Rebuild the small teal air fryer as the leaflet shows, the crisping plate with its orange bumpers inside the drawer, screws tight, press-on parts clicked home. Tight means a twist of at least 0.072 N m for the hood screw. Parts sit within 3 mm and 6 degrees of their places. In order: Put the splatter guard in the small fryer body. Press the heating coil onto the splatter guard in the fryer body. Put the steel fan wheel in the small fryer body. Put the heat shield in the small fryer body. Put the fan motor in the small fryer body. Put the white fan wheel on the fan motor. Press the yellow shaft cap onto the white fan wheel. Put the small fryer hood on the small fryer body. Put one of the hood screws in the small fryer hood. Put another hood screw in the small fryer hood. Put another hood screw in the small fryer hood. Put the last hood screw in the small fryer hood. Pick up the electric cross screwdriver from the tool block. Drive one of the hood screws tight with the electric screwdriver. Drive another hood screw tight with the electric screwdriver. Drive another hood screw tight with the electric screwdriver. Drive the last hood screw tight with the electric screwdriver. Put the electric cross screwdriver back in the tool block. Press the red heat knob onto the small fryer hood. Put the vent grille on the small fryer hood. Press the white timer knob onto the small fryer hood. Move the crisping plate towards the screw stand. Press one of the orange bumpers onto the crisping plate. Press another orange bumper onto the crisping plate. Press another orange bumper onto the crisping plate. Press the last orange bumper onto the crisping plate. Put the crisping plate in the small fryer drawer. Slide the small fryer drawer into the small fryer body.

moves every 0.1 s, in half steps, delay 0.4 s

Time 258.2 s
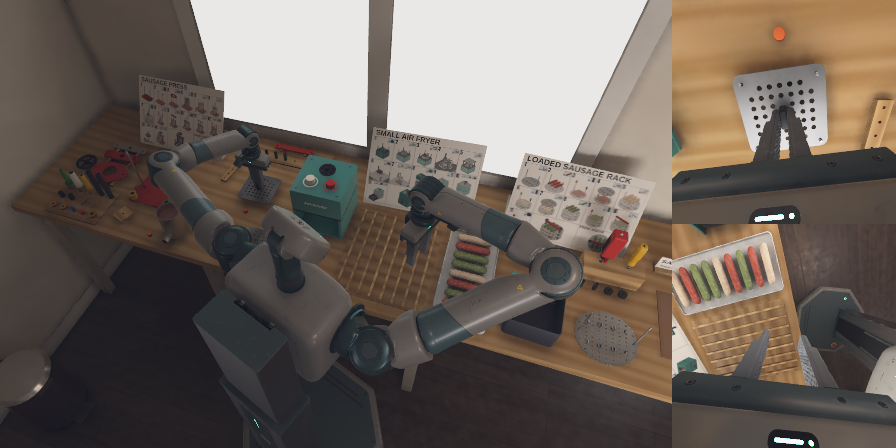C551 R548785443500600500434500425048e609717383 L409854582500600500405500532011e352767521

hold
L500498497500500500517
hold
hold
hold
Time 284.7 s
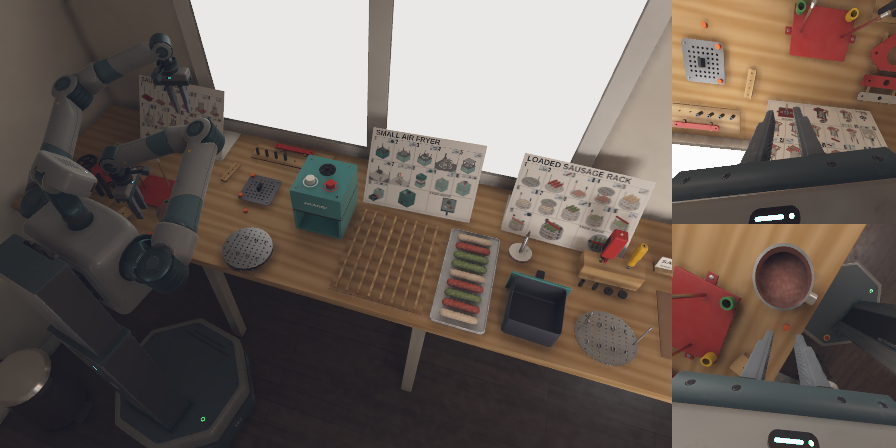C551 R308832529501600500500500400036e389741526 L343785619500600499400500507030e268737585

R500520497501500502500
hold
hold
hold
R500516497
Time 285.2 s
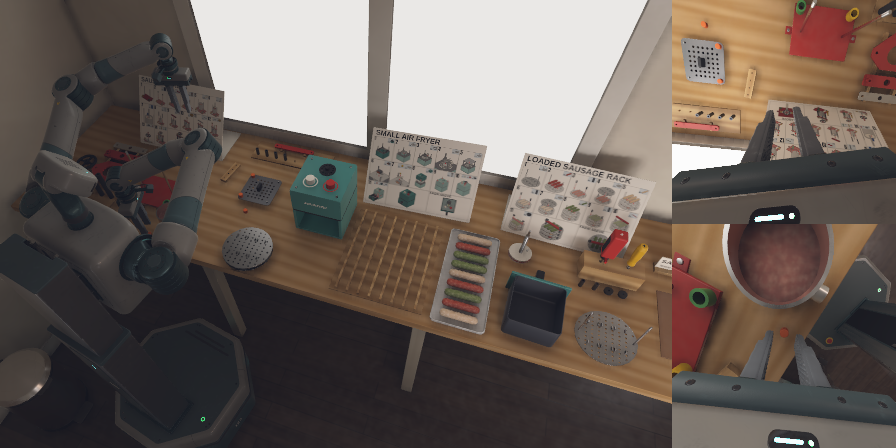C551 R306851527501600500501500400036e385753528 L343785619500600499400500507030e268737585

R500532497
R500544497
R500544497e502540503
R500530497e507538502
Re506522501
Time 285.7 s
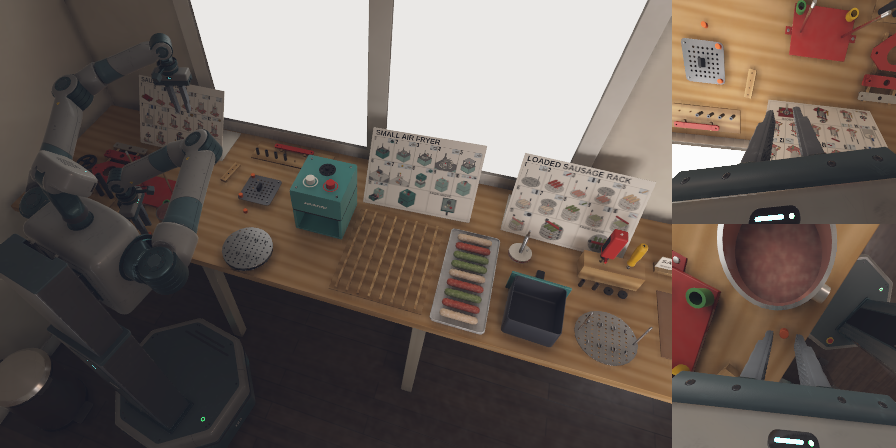C551 R306853527500600500501500400036e385754528 L343785619500600499400500507030e268737585

hold
R500500497500500500464
hold
hold
hold
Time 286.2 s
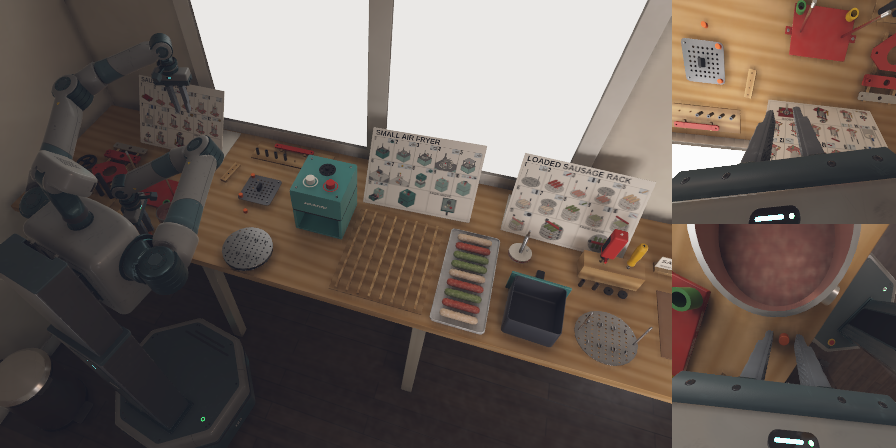C551 R306860527500600500501500400036e384760529 L343785619500600499400500507030e268737585

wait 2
R500470497
R500440497
R502402499
R503378498
R506368501
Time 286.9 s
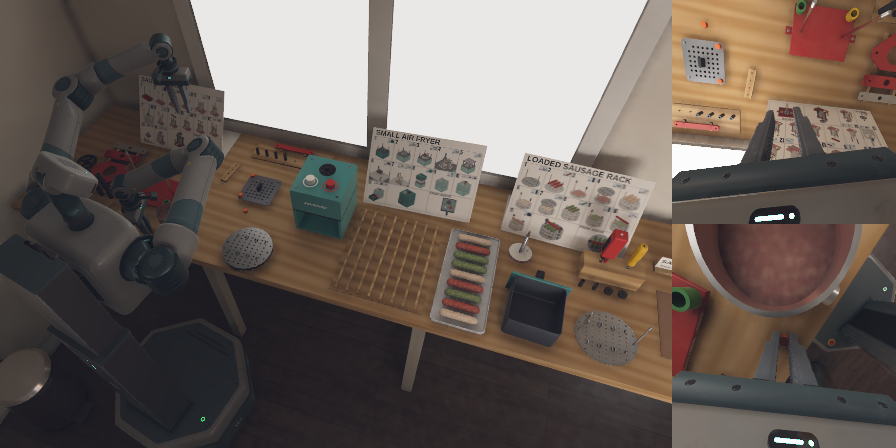C551 R306860527500600500501500400015e384761529 L343785619500600499400500507030e268738585

R515370503
R538392516500502500500
R566416530500506500500
R594444547500508500500
R614464556500510500500
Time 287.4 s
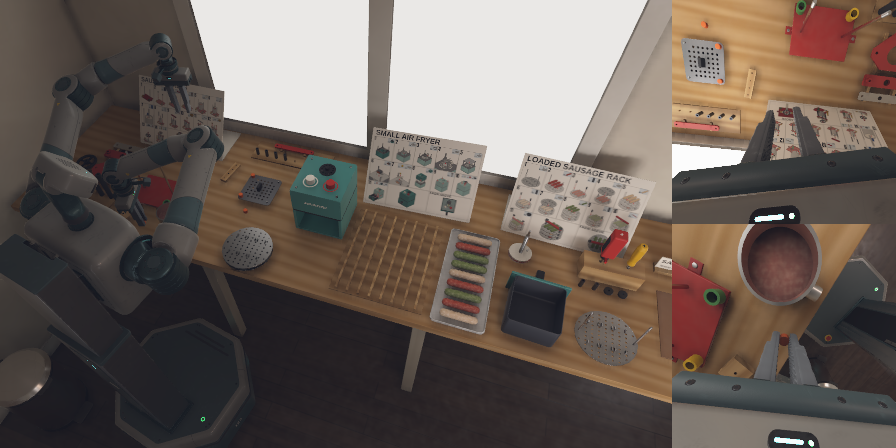C551 R307839528500600500501500400015e387749527 L343785619500600499400500507030e268738585

R623482562500510500500
R627494564499510498500e603502466
R627502564499510498500e597510466
R627508564502510499500e589514465
R627514564502510499500
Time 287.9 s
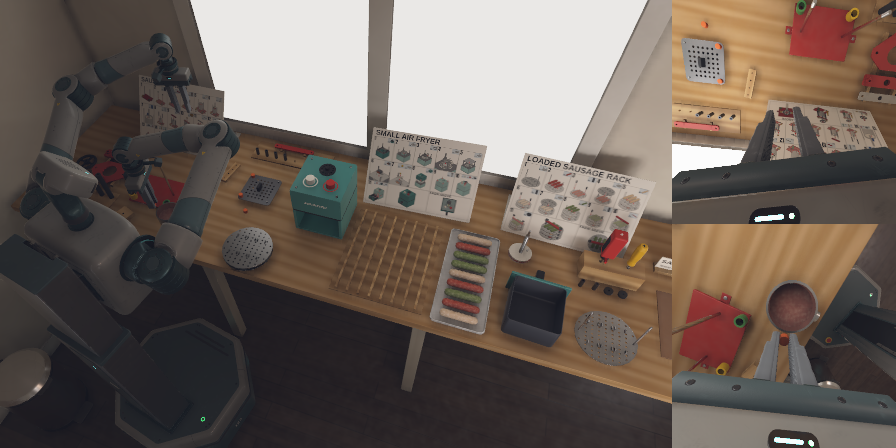C551 R323824536499600500496500400015e403740522 L343785619500600499400500507030e268738585

R627516564502510499500
R627518564502512499500
R626522562502512499500
R626524562502510499500
R626526562502510499500
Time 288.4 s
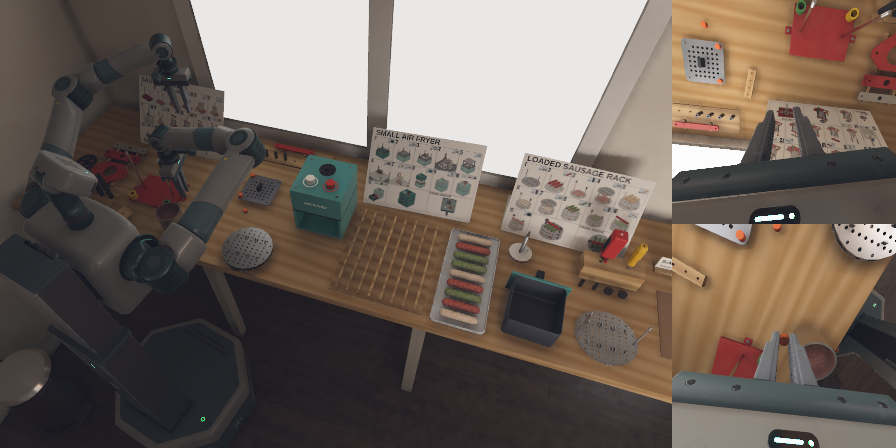C551 R349826550499600500489500401015e423742515 L343785619500600499400500507030e267737585

R626528562502510499500
R626530562502510499500e534528479
R624530563502510499500
R624532563502510499500
R624532563502510499500
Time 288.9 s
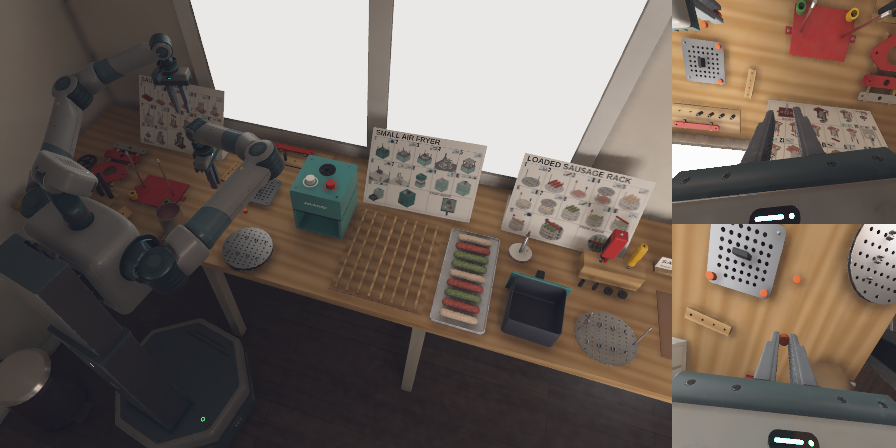C551 R375831564499600500482500402015e437748508 L343785619500600499400500507030e267737585

R624534563502510499500
R623536562502510499500
R620536561502510499500
R611536556502510499500
R595536548502508499500
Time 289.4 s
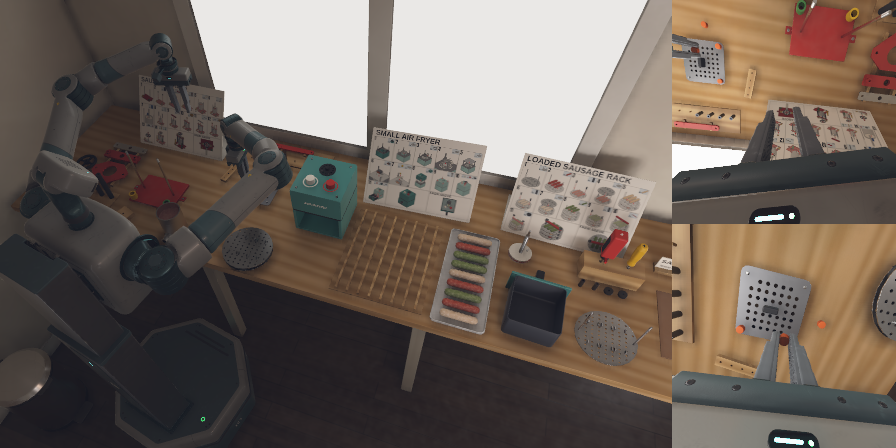C551 R401838577499600499475499403015e443754504 L343785619500600499400500507030e267737585

R562542531
R532542516
R508532504
hold
hold
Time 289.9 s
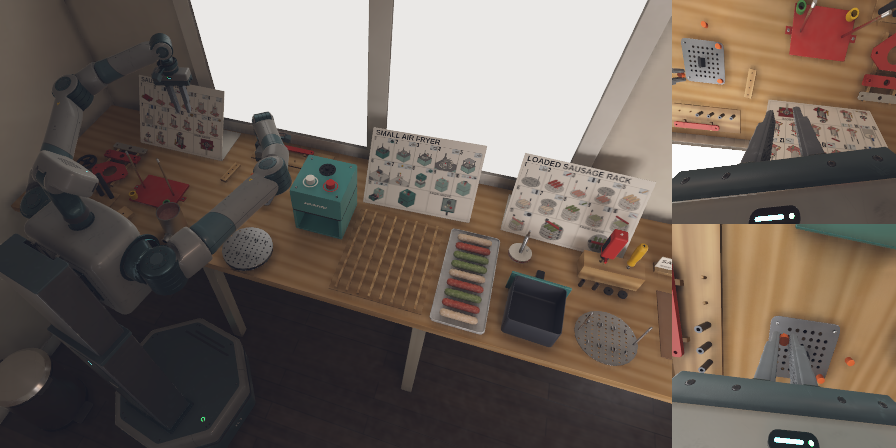C551 R425846589499600499468499405015e441763506 L343785619500600499400500507030e267737585

hold
hold
R500502497
R499506498
R499510498
R498512497
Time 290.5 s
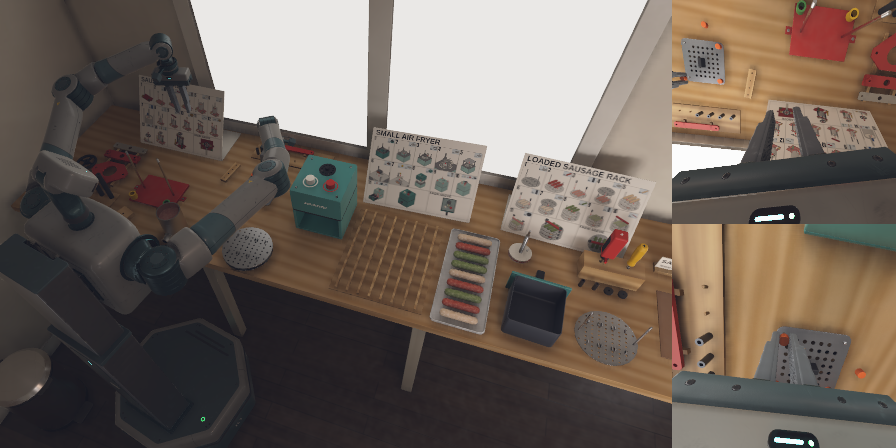C551 R427851591499600500468500405015e440767507 L343785619500600499400500507030e267737585

R499512496
R499512496502500499500
R500512497
R500512497
R500512497
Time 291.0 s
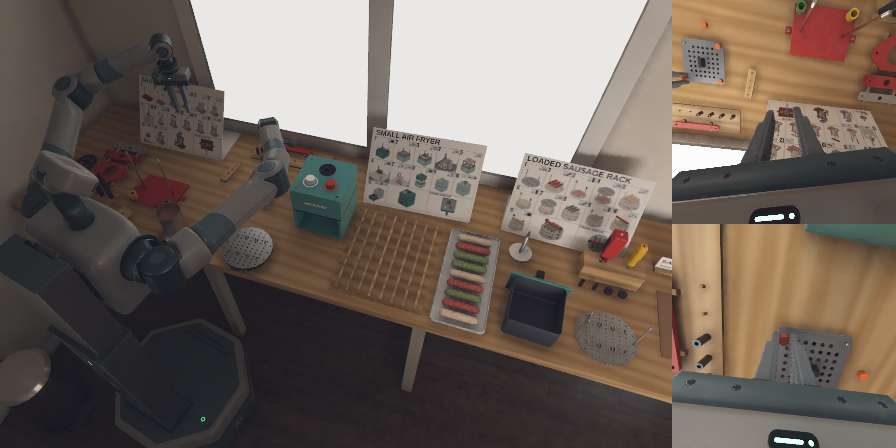C551 R427853591499600500468499405015e439768508 L343785619500600499400500507030e267737585

R500512497
R499512496
R499514496
R499514496
hold
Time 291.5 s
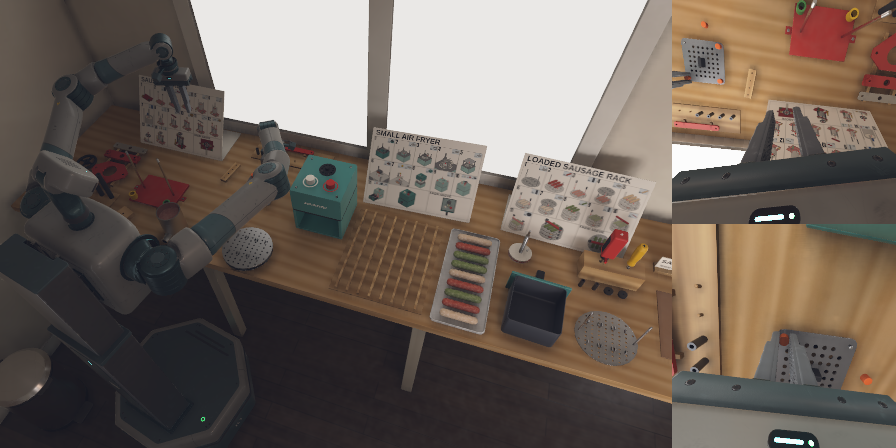C551 R427856591500600500468500405015e439770508 L343785619500600499400500507030e267737585

hold
hold
R499506496
R499500496500500500516
hold
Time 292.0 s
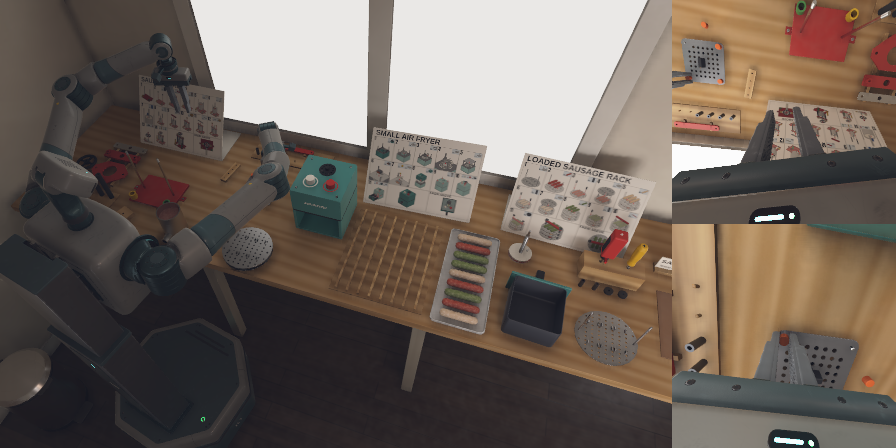C551 R427857591500600501468501405015e439771508 L343785618500600499400500507030e267737585

hold
hold
R500490497
R500470497
R498446497
R490438487
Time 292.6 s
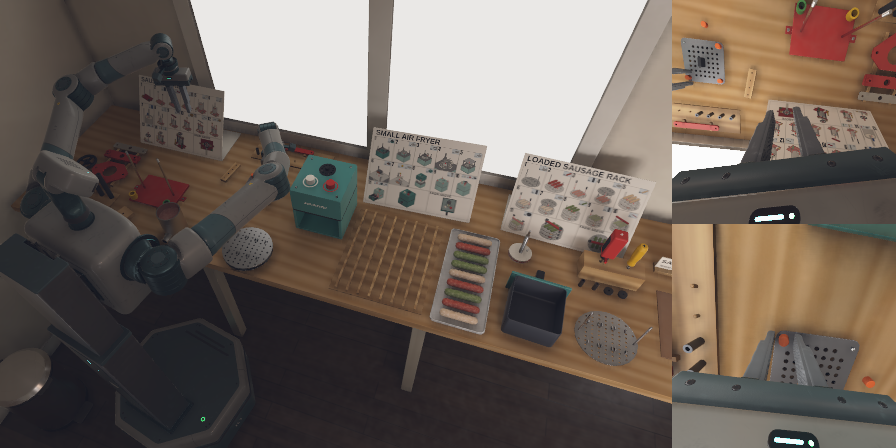C551 R427858591500600500468500405031e439771508 L343785619500600499400500507030e267737585

R478442471500500500505
R457462444498496501500e531468474
R436478420e539466465
R420490400498494501500e544472459
R413496390500494500500
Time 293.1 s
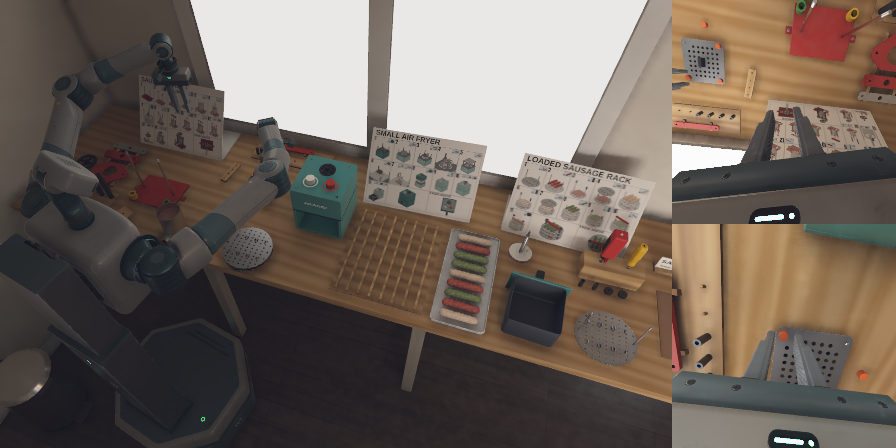C551 R426851590500600500467500405031e440767507 L343785619500600499400500507030e267737585

R411498387498492501500
R410500390498492501500
R416504398498494501500
R428512409498494501500
R451526437
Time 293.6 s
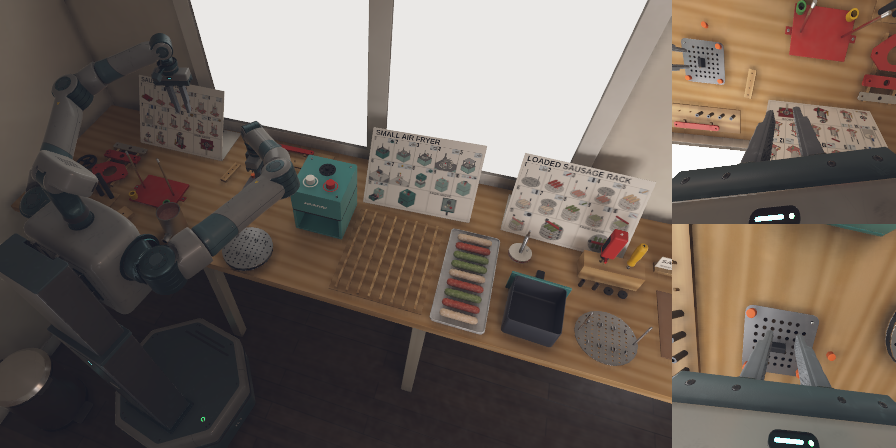C551 R414846575501600501470501405036e449759499 L343785619500600499400500507030e267737585

R473536465
R492530486
hold
hold
hold
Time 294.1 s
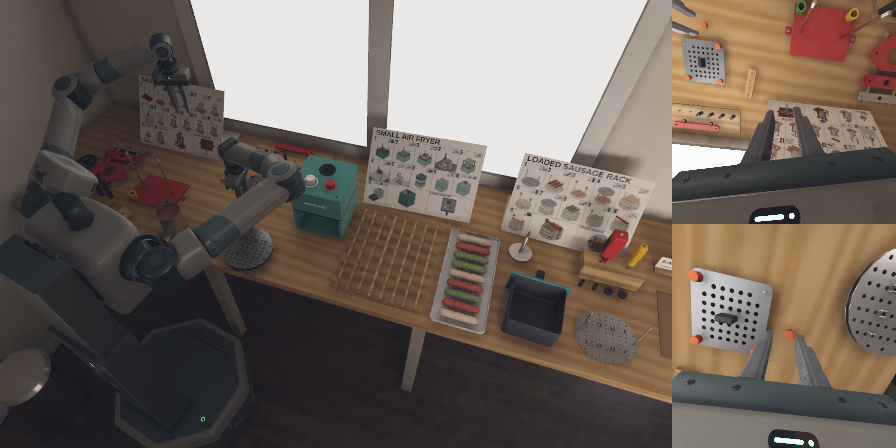C551 R398848556501600501475501403036e453758495 L343785619500600499400500507030e267737585

hold
R498516497e493510508
R496534498e495518506
R496546498
R499544498
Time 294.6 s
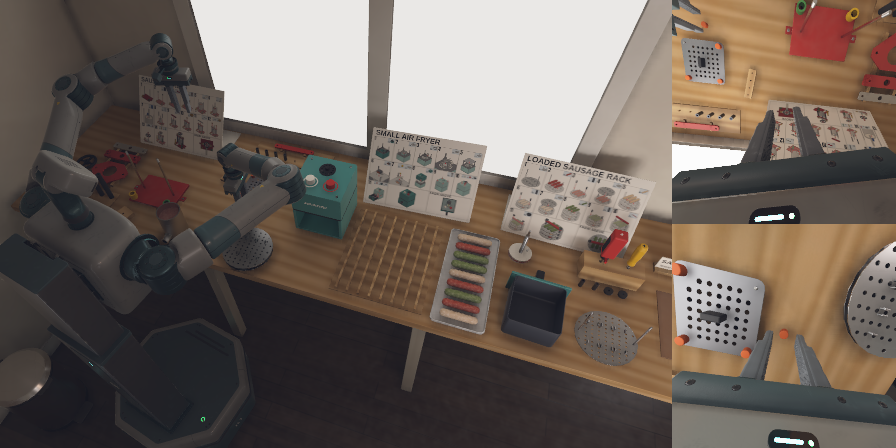C551 R397852554500600500475500403036e453761495 L343785619500600499400500507030e267737585

R499530498
R500516497
R500504497
R500500497500500500464
hold
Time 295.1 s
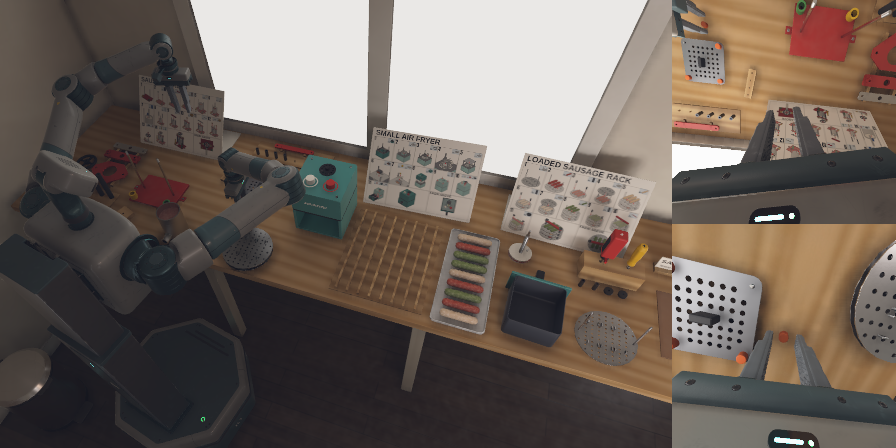C551 R396857554500600500475500403036e452764496 L343785619500600499400500507030e267737585

hold
hold
hold
hold
R500474497
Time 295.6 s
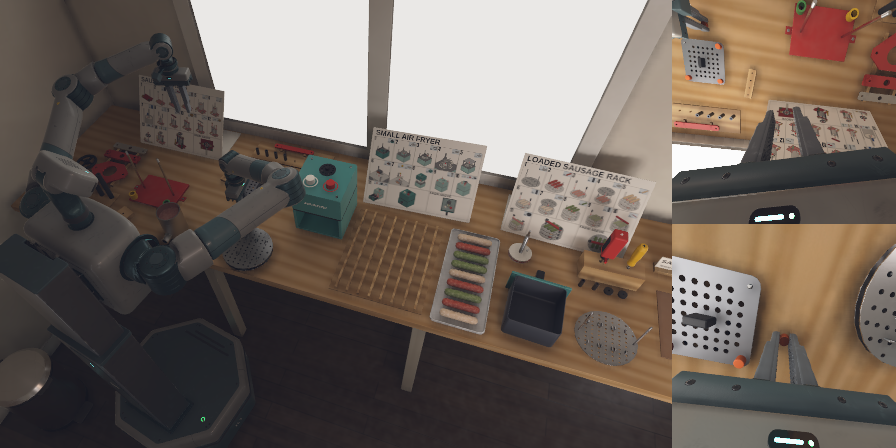C551 R396861554500600500475500403015e452765496 L343785619500600499400500507030e267737585

R500450497
R502426499
R504418499
R522434509500502500500
R545456519500506500500
R574480531500510500500
R595494538500512500500e515502483
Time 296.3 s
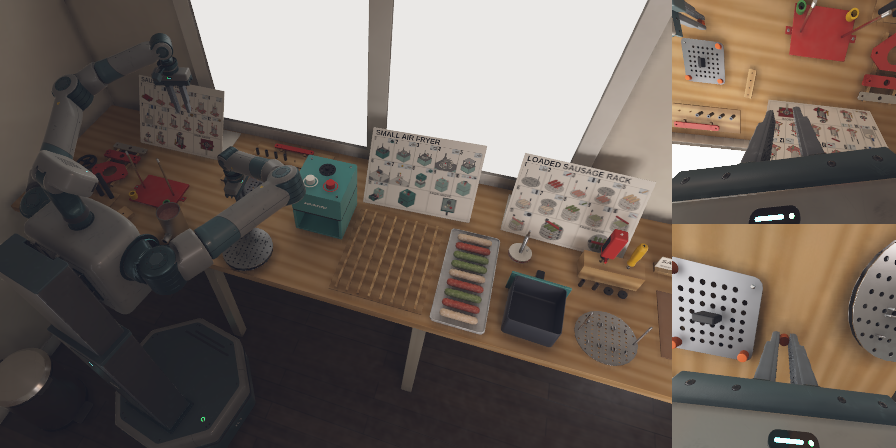C551 R396856554500600500475500403015e453762495 L343785619500600499400500507030e267737585

R594504537500510500500
R579514530502508499500
R550526519
R525534509
R508526501
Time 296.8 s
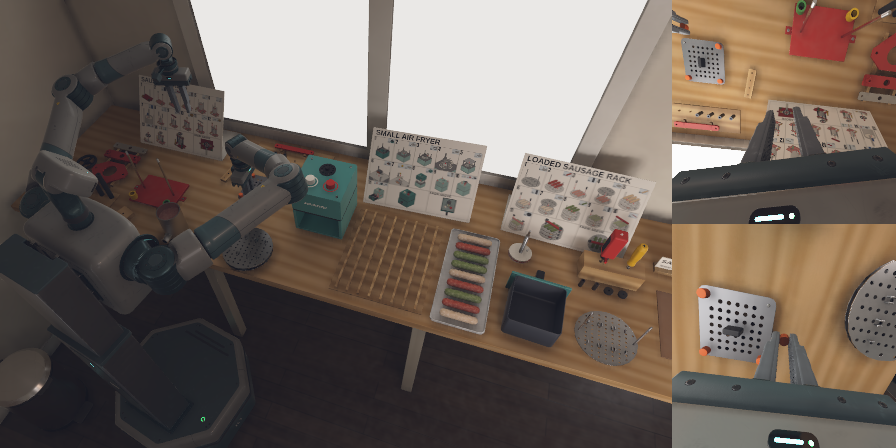C551 R407846559500600500471500404015e455757492 L343785619500600499400500507030e267737585

hold
hold
hold
hold
R499502498
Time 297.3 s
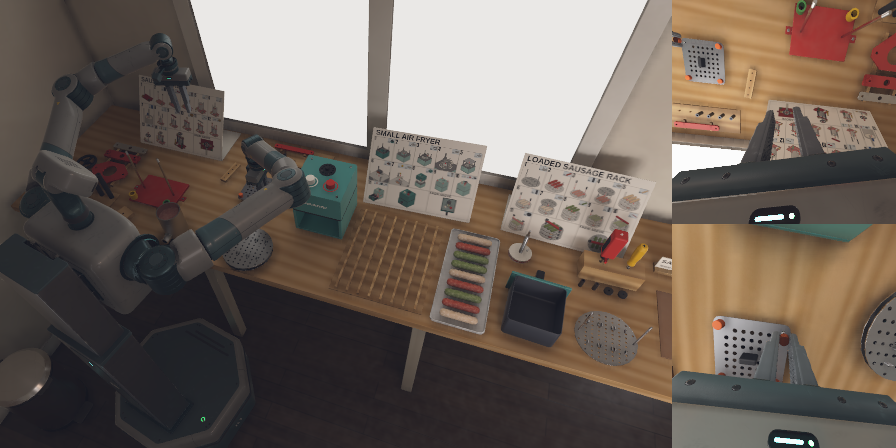C551 R417851563500600500468500405015e457761491 L343785619500600499400500507030e267737585

R499506498
R499510498
R502512499
R502512499
R502512499498500501500
R499512498
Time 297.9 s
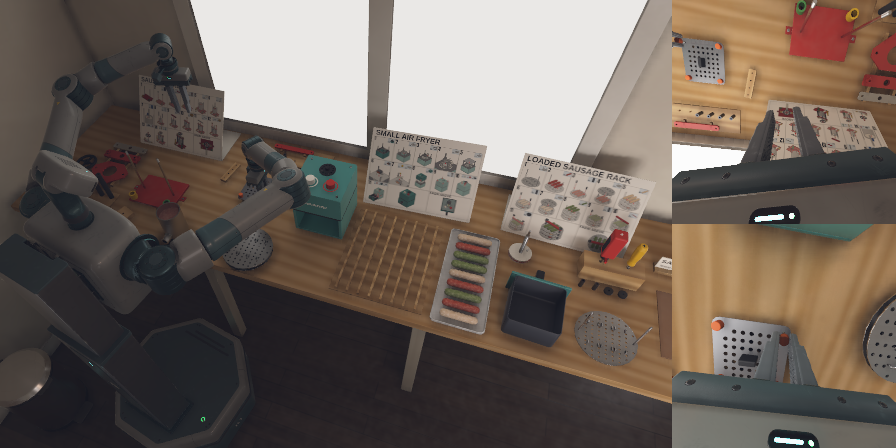C551 R417852563500600500468500405015e457761491 L343785619500600499400500507030e267737585

R499514498
R499514498
R500514497
R500516497
R500514497
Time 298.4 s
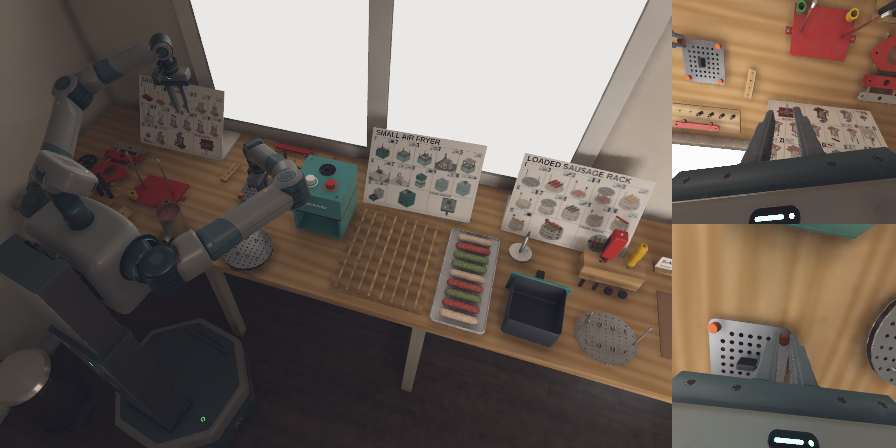C551 R417855563500600499468499405015e456763491 L343785619500600499400500507030e267737585

R500514497
hold
hold
R500512497500500500500
R500506497
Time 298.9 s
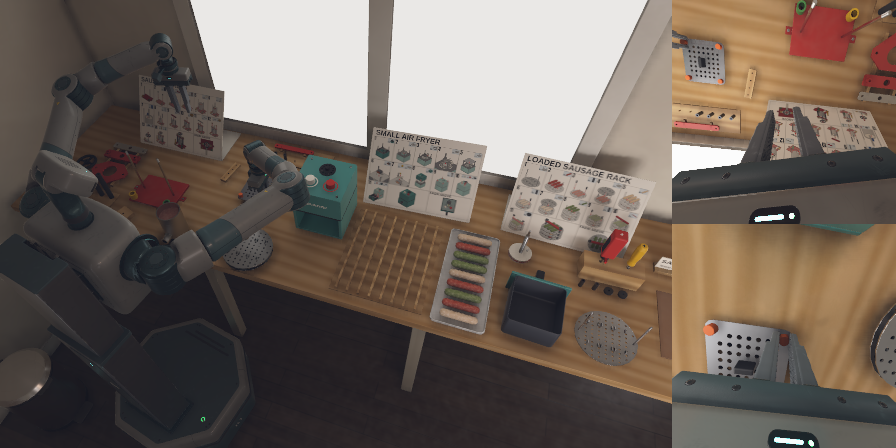C551 R417857563500600499468499405015e456765492 L343785619500600499400500507030e267737585

R500500497500500500515
hold
hold
hold
R498490497
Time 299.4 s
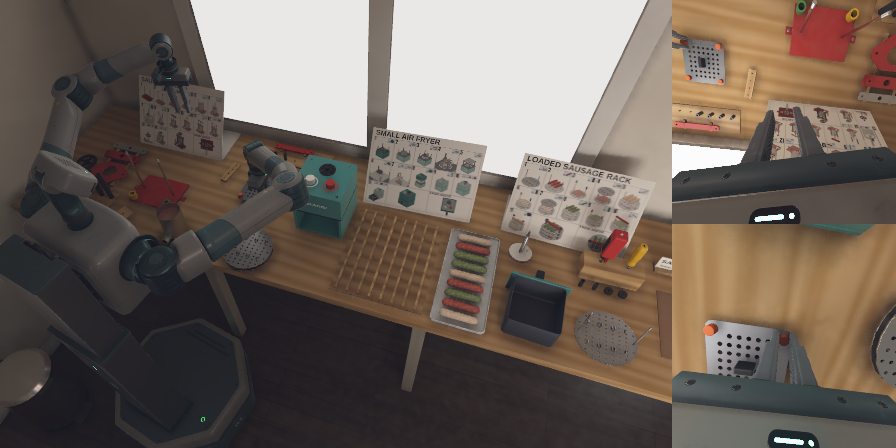C551 R417857563500600500468500405018e456765492 L343785619500600499400500507030e267737585

R499472498
R500446500500502500500
R498418501500510500500
R495402506500522500503
R491414515500542500500e486450511
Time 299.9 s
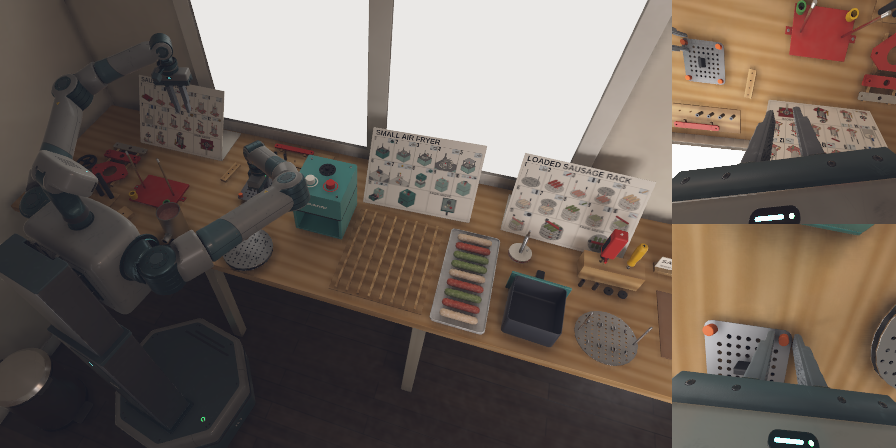C551 R417857563500600500468500405030e456765492 L343785619500600499400500507030e267737585

R487438523500560500500
R484466528500576500500
R483484533500584500500
R481496535500586500500
R483502533500588500500
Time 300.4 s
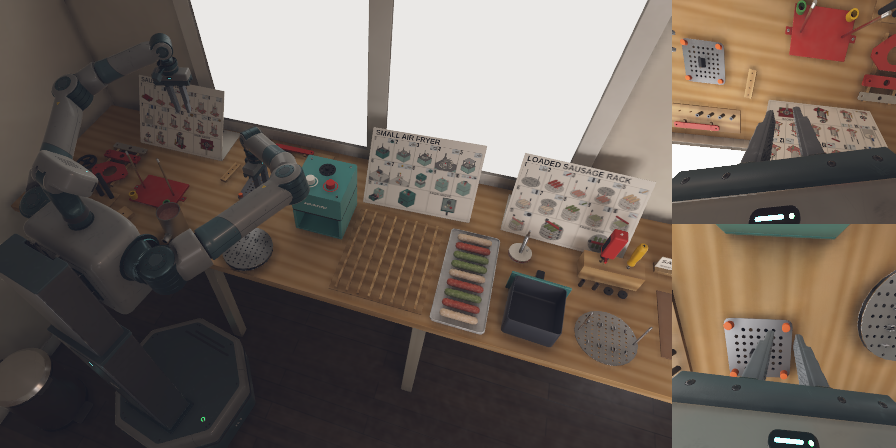C551 R416841565500600500453500412033e456757491 L343785619500600499400500507030e267737585

R482510532500588500500
R483514533502588499500
R483520533502588499500
R483522533502586499500e464508532
R485524529502580499500
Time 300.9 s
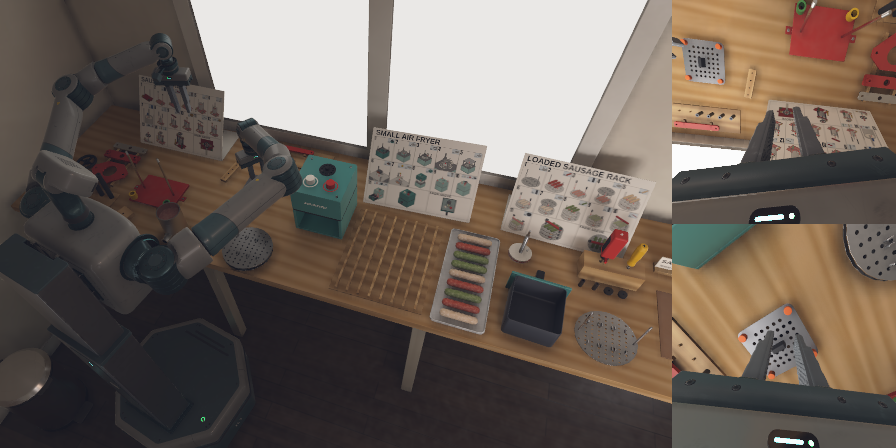C551 R413839572500600499411499454033e450754497 L343785619500600499400500507030e267737585

R487520525502568499500
R491516517500550500500
R493512510500532500500
hold
R498502501503508500500
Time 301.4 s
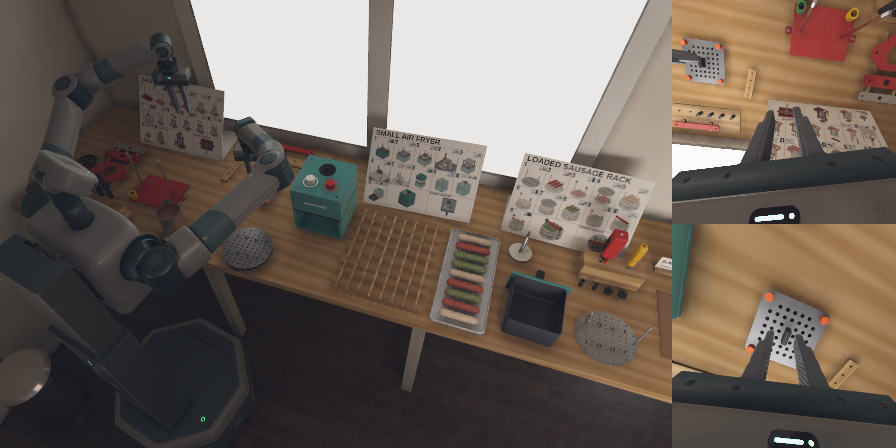C551 R409844580500600500401500514033e444755503 L343785619500600499400500507030e267737585

hold
hold
R500498497500500500500
hold
hold
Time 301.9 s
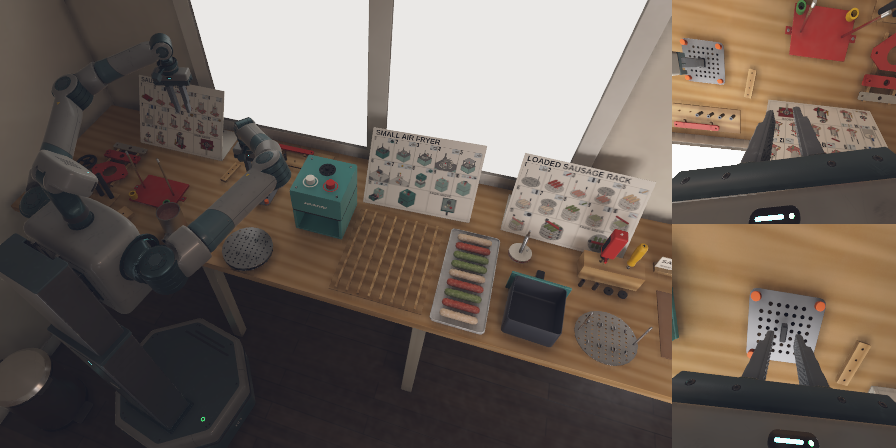C551 R408846582500600500405500532033e441756506 L343785619500600499400500507030e267737585

R500520497
R502544499
R502560499
R500558497
R500540497
hold
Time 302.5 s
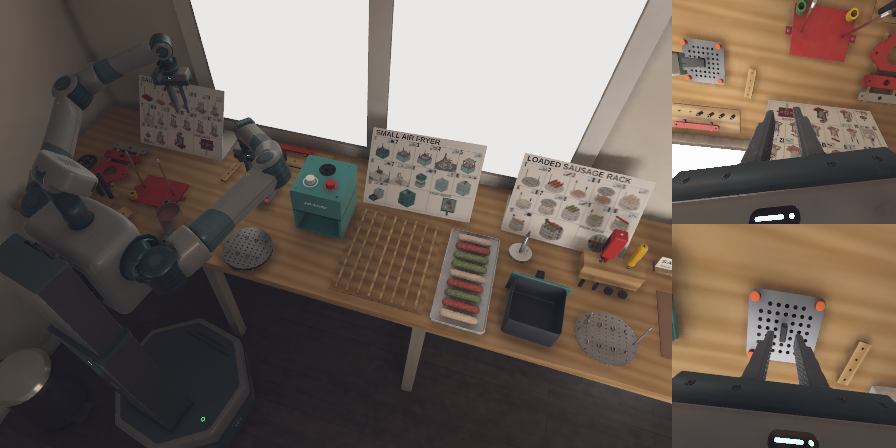C551 R408846582500600500406500533033e441757506 L343785619500600499400500507030e267737585

hold
R500498497500500500466
R500498497
hold
hold
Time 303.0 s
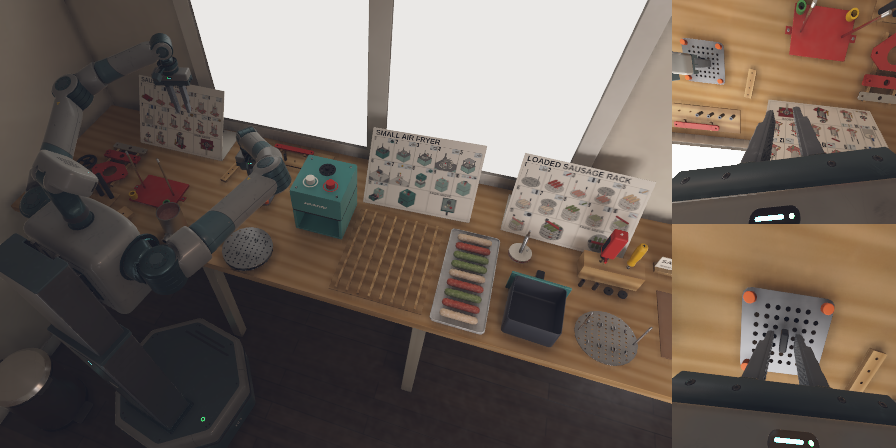C551 R408857582500600500406500533033e440763507 L343785619500600499400500507030e267737585

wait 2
R500476497
R500452497
R500418497
R500392497
R500374497
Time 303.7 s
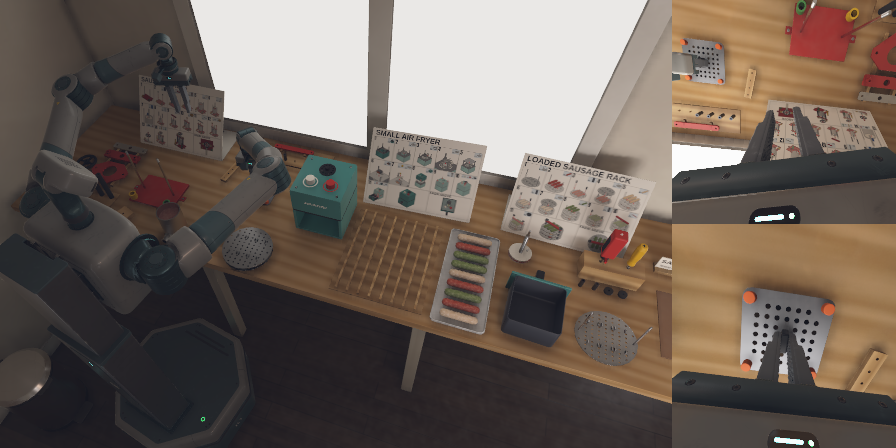C551 R408857582500600500406500533011e440763507 L343785619500600499400500507030e267737585

R499366498
R500364497
R500364497
R500362497
R499362496e479428496
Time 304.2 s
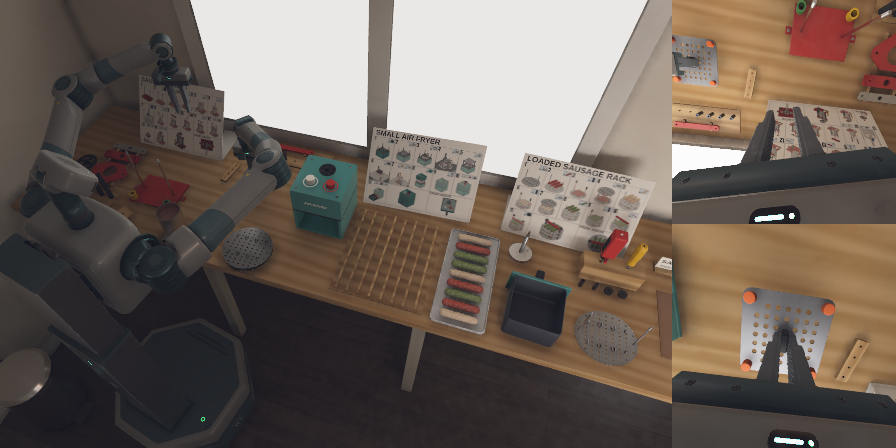C551 R408841582500600500406500533011e441754505 L343785619500600499400500507030e267737585

R499362496
R499368496
R500386497
R500410497
R500444497
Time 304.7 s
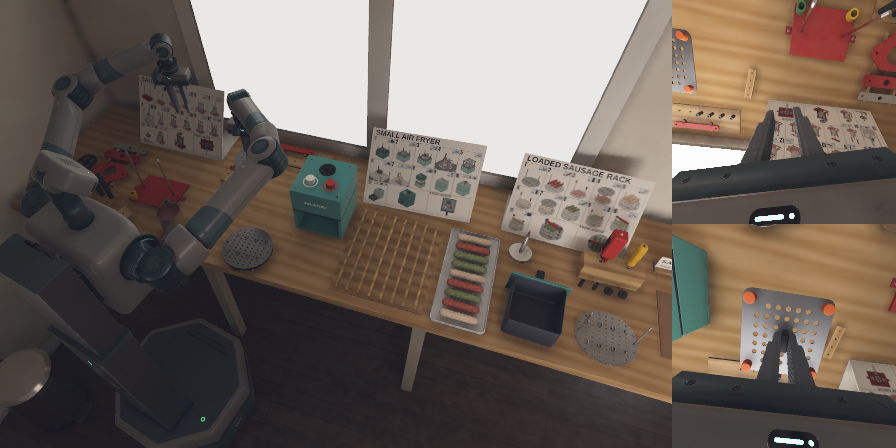C551 R408813582500600500406500533011e440739503 L343785619500600499400500507030e267737585

hold
hold
R500496497
hold
hold
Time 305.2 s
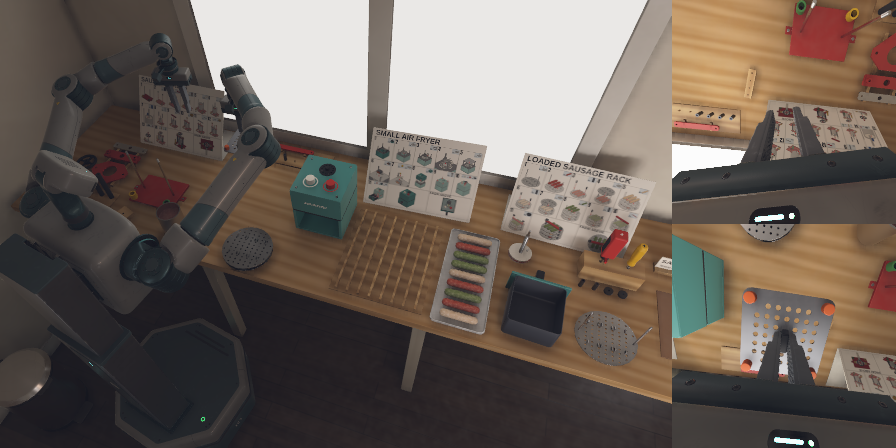C551 R408791582500600500406500533011e436728501 L343785619500600499400500507030e267737585

B500499500
B500494501
B500487502
B500480503
B500473504
B500467505
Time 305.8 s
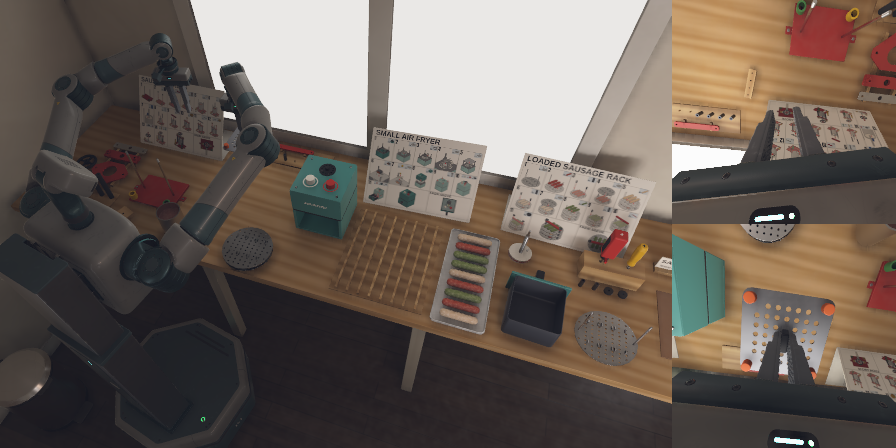C551 R408790582500600500406500533011e436727501 L343785619500600499400500507030e267737585

B500461505
B500456506
B500450507
B500445508
B501441508
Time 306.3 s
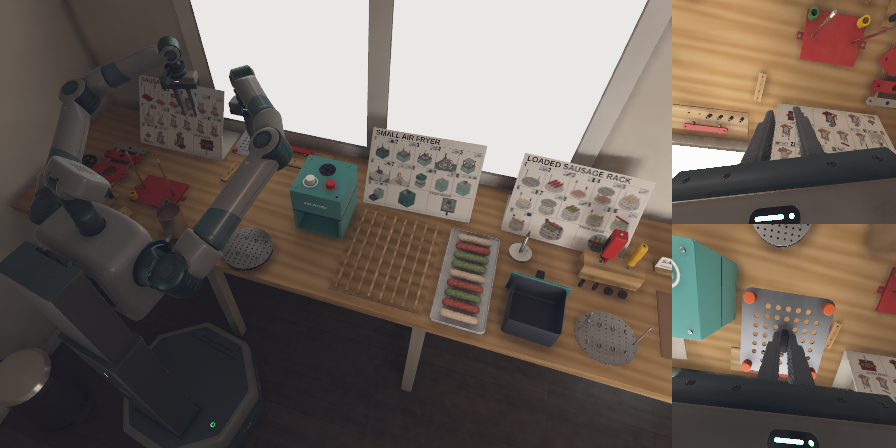C551 R419790577500600500405500531011e446727497 L353785612500600499400500506030e276737578

B501437509
B500434509
B500431510
B501429510
B501428510
